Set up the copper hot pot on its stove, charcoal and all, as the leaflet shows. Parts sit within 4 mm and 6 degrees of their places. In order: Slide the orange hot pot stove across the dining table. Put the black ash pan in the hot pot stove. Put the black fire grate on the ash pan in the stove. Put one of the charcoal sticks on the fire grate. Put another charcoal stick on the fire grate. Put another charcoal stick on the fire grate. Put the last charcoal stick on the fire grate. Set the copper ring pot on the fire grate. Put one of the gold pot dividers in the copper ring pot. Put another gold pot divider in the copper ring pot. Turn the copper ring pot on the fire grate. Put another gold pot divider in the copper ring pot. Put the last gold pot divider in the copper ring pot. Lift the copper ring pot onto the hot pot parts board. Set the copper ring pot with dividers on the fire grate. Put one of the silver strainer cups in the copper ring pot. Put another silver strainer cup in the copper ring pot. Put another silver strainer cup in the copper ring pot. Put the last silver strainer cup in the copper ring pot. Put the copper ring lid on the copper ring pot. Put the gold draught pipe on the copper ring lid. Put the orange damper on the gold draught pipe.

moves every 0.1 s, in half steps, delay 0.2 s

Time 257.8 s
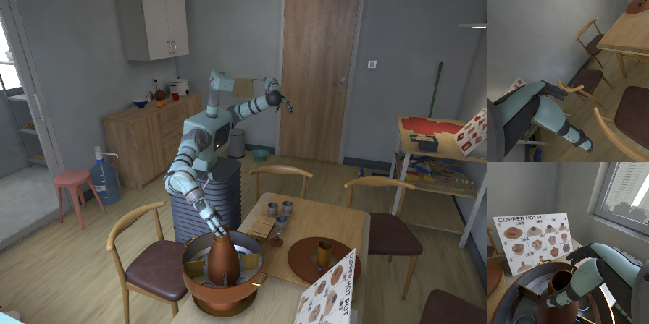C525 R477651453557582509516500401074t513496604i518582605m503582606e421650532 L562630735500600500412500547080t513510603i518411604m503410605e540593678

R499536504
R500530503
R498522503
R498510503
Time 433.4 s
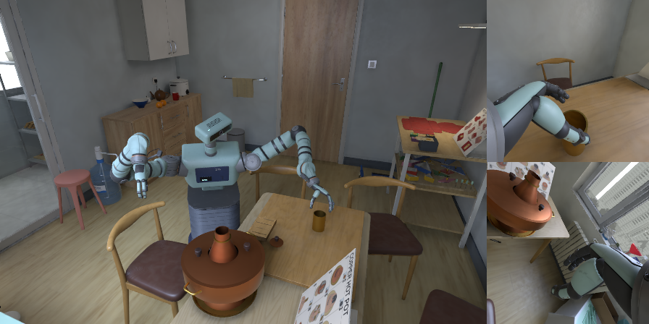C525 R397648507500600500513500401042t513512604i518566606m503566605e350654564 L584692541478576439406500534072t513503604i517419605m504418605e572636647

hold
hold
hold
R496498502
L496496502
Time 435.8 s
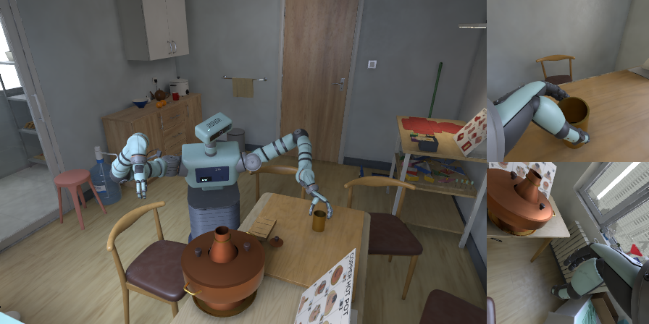C525 R396648507500600500514500401042t513512604i518566606m503566605e350654564 L584701541478577440406500534062t513499604i518424605m504423605e575640645

Lt500495500i500506500m500505500
Lt500495500i500500501m500505500
Lt500501500i500499500m500505500
Lt500499500i500502500m499500500
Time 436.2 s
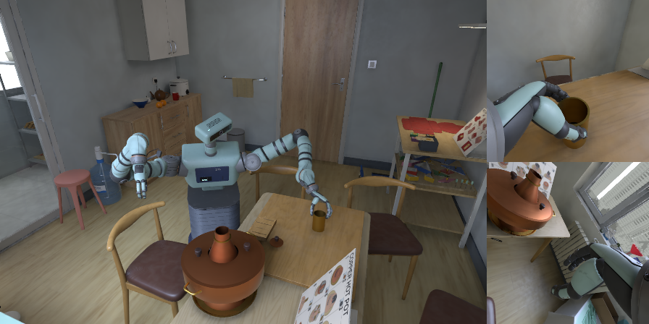C525 R396648507500600500514500401042t513512604i518566606m503566605e350654564 L584701541478577440406500534054t513495604i518428605m504428605e575640645

Lt500493500i500506500m500502500
Lt500487500i500508500m500503500
Lt500484499i499509499m500504499
Lm500504499
Li499510499m500505499
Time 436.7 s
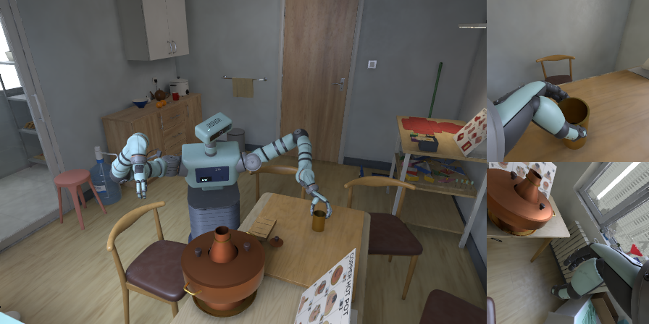C525 R396648507500600500514500401042t513512604i518566606m503566605e350654564 L584701541478577440406500534052t513494605i518429605m503429605e575640645

hold
hold
L499476502
L498452499
L499432484
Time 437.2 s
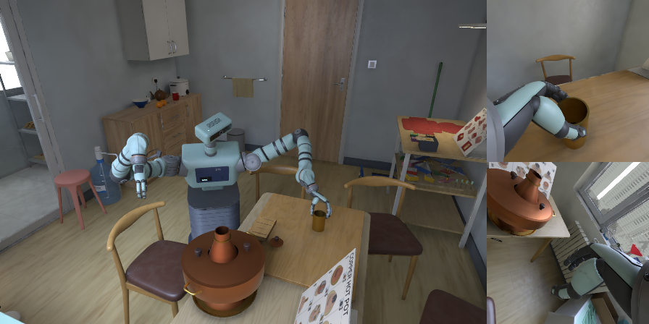C525 R396648507500600500514500401042t513512604i518566606m503566605e350654564 L584700541478577440406500534051t512493605i517429605m503429605e574639645

L499418466
L496416446
L496418431
L501422427497500500500e544644400
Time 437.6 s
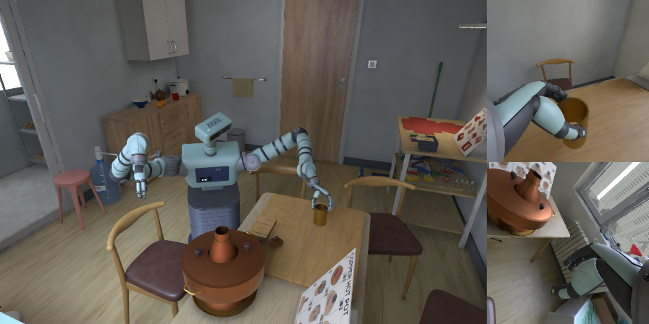C525 R396648507500600500514500401042t513512604i518566606m503566605e350654564 L584685535478577440406500534051t512493605i517429605m503429605e576642642

L501424427497500500500
L493420424
L490420424
L489422426497500498500
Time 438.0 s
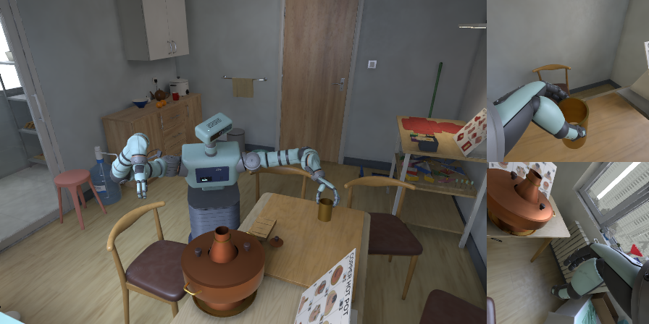C525 R397648507500600500514500401042t513512604i518566606m503566605e350654564 L584667516477577441406499535051t512493605i517429605m503429605e580666618

L491426430497500498500
L493440447497500498500
L497456465
L498474483
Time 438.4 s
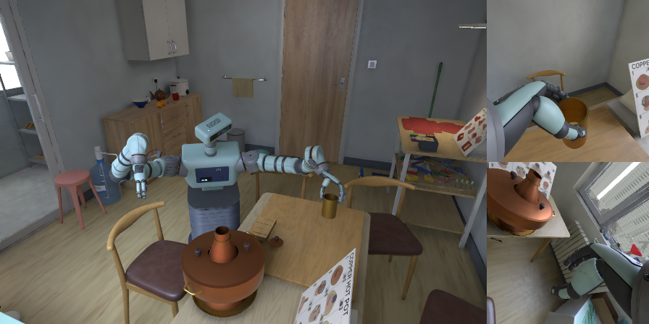C525 R396648507500600500514500401042t513512604i518566606m503566605e349654564 L583654502476577441407498536051t512493605i517429605m503429605e570664596

hold
hold
hold
R498494503 L500494503
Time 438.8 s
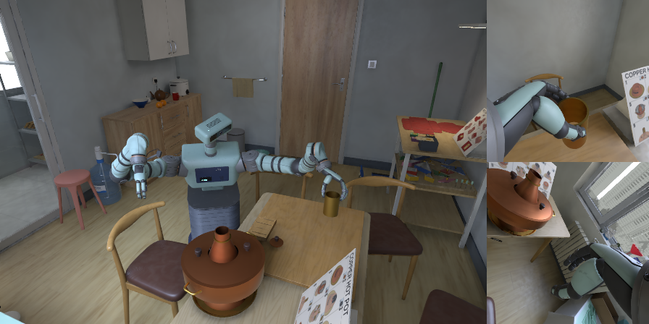C525 R396648507500600500514500401042t513512604i518566606m503566605e349654564 L582650499476577440407500536051t512493605i517429605m503429605e567662594

R498482506e497476510 L498480506e491490495
R498462509497500500500e492444527 L497458510498500499500e484472495
R497444513e493426532 L497440513e478456496
R499440512e502432524 L497438510497500500500e472454491
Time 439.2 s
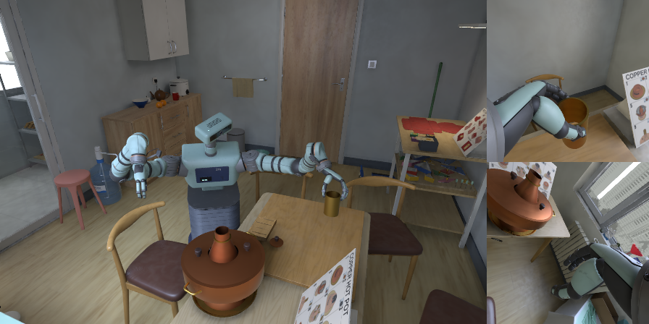C525 R396646507500600500513500401042t513512604i518566606m503566605e348647567 L583648499477577440407500536051t512493605i517429605m503429605e566659594

R499448502e508440516 L498448503e469454488
R500458497e506444515 L500458497e472450494
R500464497e505450514 L500466497e472454496
R500466497e506452512 L498466499501498498500e471454495
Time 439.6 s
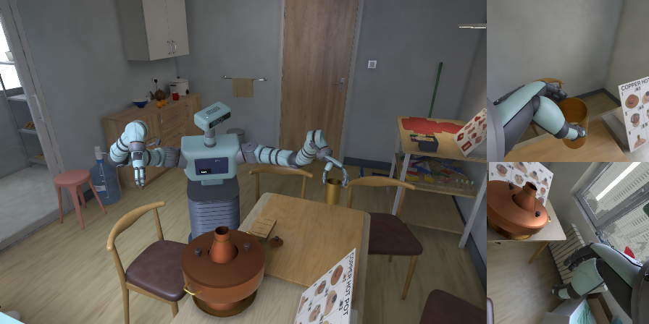C525 R396632508500600499514499401042t513512604i518566606m503566605e348631573 L583634500476576439407500536051t512493605i517429605m503429605e561648593

R498476499e504458511 L498476499e471460495
R500492497500500500500e504476505 L498492499503500500500e475482493
R500502497 L498504499e483500489
hold
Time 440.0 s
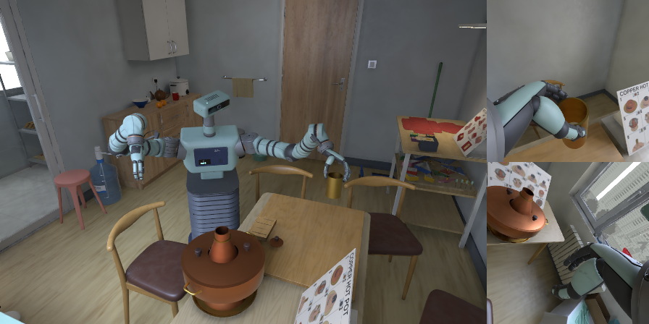C525 R396627507500600499514500401042t513512604i518566606m503566605e348622576 L583629499477576440407500536051t512493605i517429605m503429605e556640593

hold
hold
R498492509500500500500
B500500495
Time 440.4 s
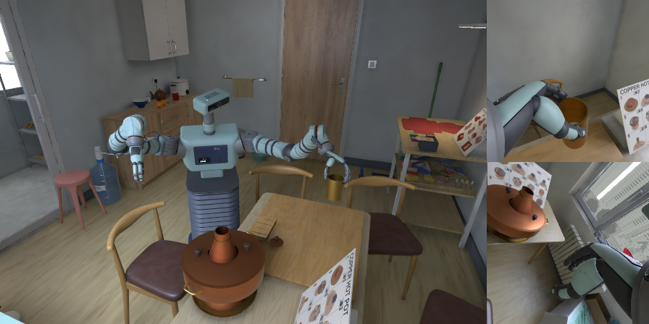C525 R396628506500600500514500401042t513512604i518566606m503566605e348622576 L583631498477577440407500536051t512493605i517429605m503429605e556641592

Lt502486499 B500500484
B500500470
B500500457
B500499445
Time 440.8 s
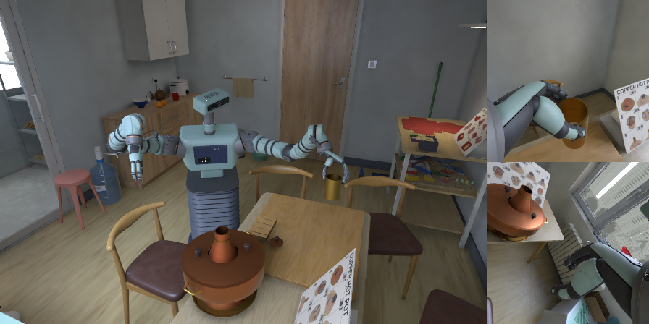C525 R391628509499600500510500401042t513512604i518566606m503566605e344622581 L577630494475577441408500539051t512493605i517429605m503429605e552641587

B500499437
B500500432
B500500429
B500499429
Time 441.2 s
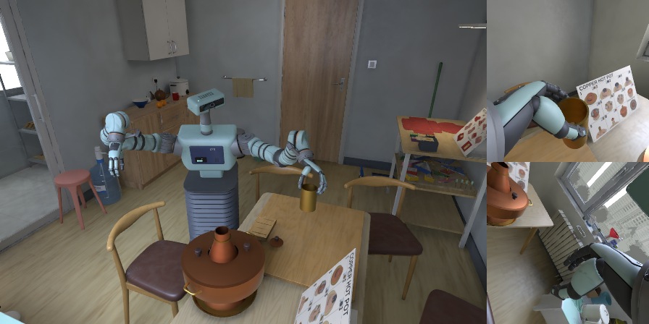C525 R359628523500600500490500400042t513512604i518566606m503566605e329622601 L539630471464577447418500557051t513493605i517429605m503429605e534641568

B500499433
B500499439
B500500449
B500500461
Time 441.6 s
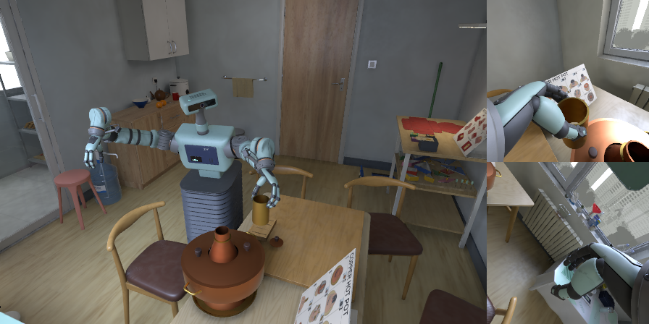C525 R333628541500600500472500404042t513512604i518566606m503566605e317622626 L500630457455577455429500571051t513493605i517429605m503429605e511641552

B500500474
B500500489
hold
hold
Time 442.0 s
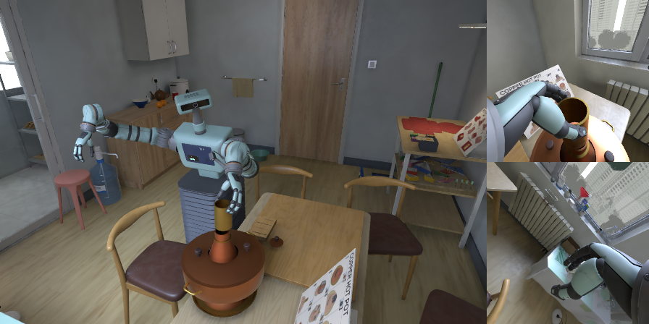C525 R320628553500600500462500407042t513512604i518566606m503566605e314622637 L477630452450577460437500578051t513493605i517429605m503429605e501641547

hold
hold
hold
L503508510498500503500
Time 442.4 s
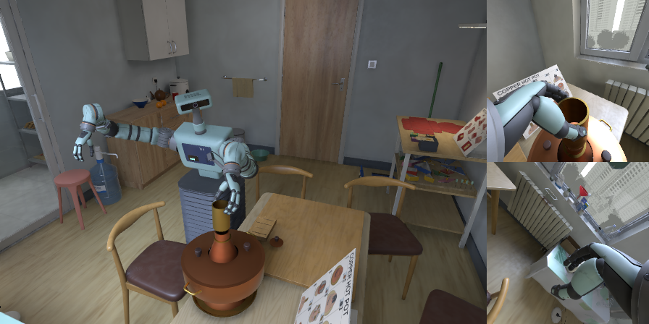C525 R321628553500600500462500407042t513512604i518566606m503566605e314622637 L478630452450577460437500578051t513493605i517429605m503429605e501641547

L507518513496500505500
L510516510495500506500t500486499m501505500
L508508509495500506500
L504504508
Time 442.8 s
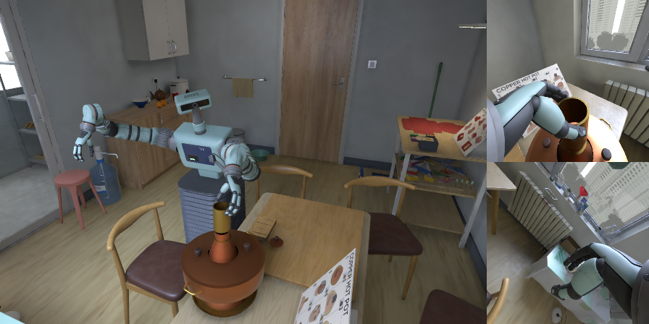C525 R321628553500600500462500407042t513512604i518566606m503566605e314622637 L479634454447574457437500578051t513493605i517429605m503429605e505646548

L501502506499500502500
L498500503
L497500500
L497502500502500497500
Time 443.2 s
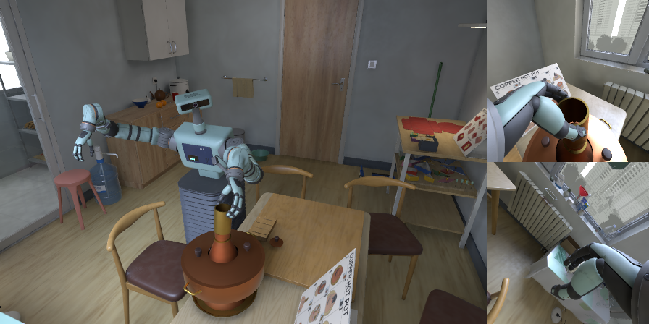C525 R321628553500600500462500407042t513512604i518566606m503566605e314622637 L479635454447573457437500578051t512493605i517429605m504429605e507649548

L494504501505500494500
L494510501506500492500
L496516499506500492500
L497518500505500494500
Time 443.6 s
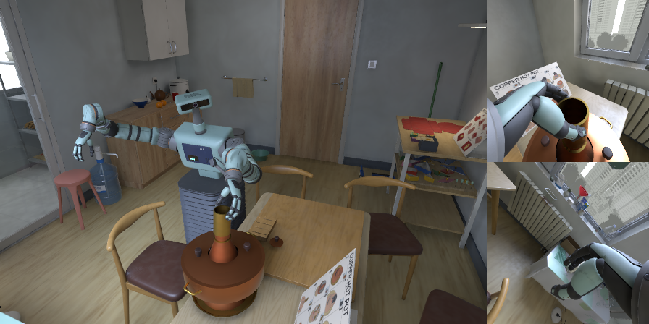C525 R321628553500600500462500407042t513512604i518566606m503566605e314622637 L478638453450577460437500578051t512493605i517429605m504429605e505648548

L498516503
L498508503
hold
hold
